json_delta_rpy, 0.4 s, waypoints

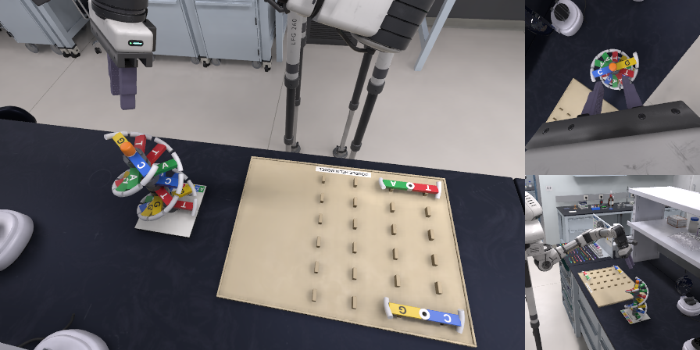R 704 -379 373, 31 -30 -90, -69 -72 0, 34. Base. Camera 1009 -79 668, -52 -14 -84, -17 98 -6

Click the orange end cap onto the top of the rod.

{"done": true}
